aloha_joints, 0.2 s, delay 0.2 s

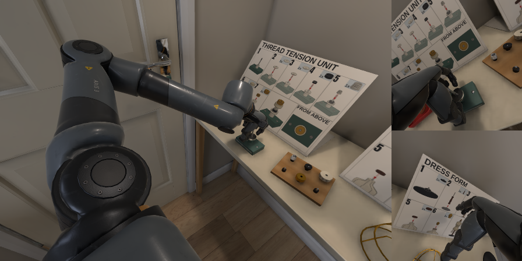R joints 95 67 -66 94 -108 95 -107, 592 -162 227, 0 0 -100, 88 -48 0, 96, tips 17 -13 122, 29 106 123, 6 107 125, -18 107 121. L joints 73 95 -86 131 54 -49 68, 547 260 41, -1 -1 -100, -100 4 1, 23, tips 17 -19 107, 26 -73 108, 6 -44 71, -13 -40 64. Torso joints 470. Camera 106 63 471, 49 55 -67, 75 -66 0
[1.266, 1.661, -1.496, 2.287, 0.944, -0.851, 1.189, 0.24, 0.017, -0.019, 0.107, 0.026, -0.073, 0.108, 0.006, -0.044, 0.071, -0.013, -0.040, 0.064, 1.657, 1.169, -1.151, 1.644, -1.893, 1.663, -1.862, 1.00, 0.017, -0.013, 0.122, 0.029, 0.106, 0.123, 0.006, 0.107, 0.125, -0.018, 0.107, 0.121, 0.470]

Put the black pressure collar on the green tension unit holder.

[1.298, 1.676, -1.470, 2.296, 1.007, -0.879, 1.157, 0.24, 0.017, -0.019, 0.107, 0.027, -0.073, 0.108, 0.006, -0.044, 0.074, -0.013, -0.040, 0.066, 1.657, 1.170, -1.151, 1.644, -1.893, 1.663, -1.862, 1.00, 0.017, -0.013, 0.122, 0.029, 0.106, 0.124, 0.006, 0.107, 0.125, -0.018, 0.107, 0.121, 0.470]
